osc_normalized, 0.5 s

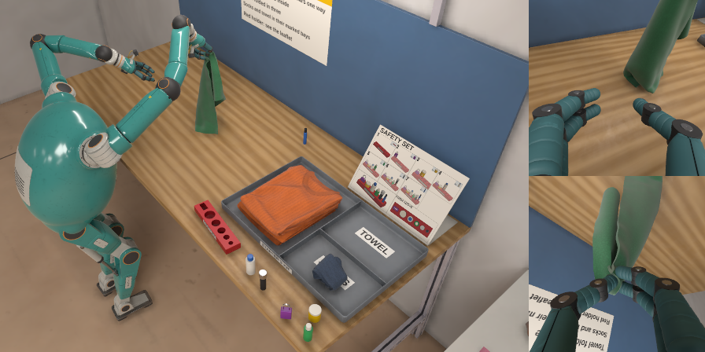R 665 23 400, 51 20 -84, -65 73 -22, 0, tips 0 -7 142, 12 6 144, -12 8 145. L 492 254 248, 73 -29 -62, -36 -93 1, 41, tips 0 30 145, 12 -29 147, -12 -28 147. Base. Camera -298 -1716 1488, 44 59 -68, 80 -60 -1

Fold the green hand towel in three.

[-0.001, -0.064, 0.125, -0.226, -0.093, 0.325, 1.00, 0.000, 0.000, 0.000, 0.000, 0.000, 0.000, 0.000, 0.000, 0.000, -0.002, 0.019, 0.043, -0.009, -0.007, -0.040, 0.35, 0.000, 0.000, 0.000, 0.000, 0.000, 0.000, 0.000, 0.000, 0.000, 0.000, 0.000, 0.000]
